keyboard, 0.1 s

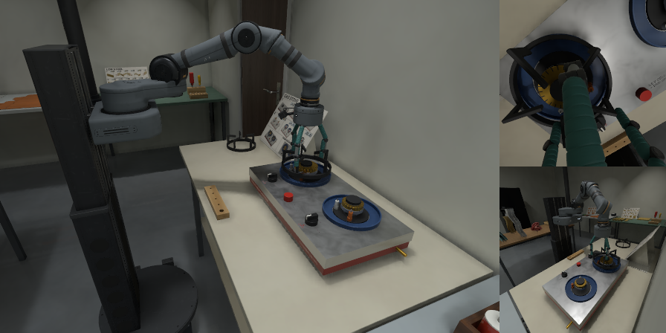R 202 428 919, -1 100 -1, 46 -1 -89, 111. Base. Camera 588, 0 45 89, 100 -1 0

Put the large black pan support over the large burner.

> f1 x9
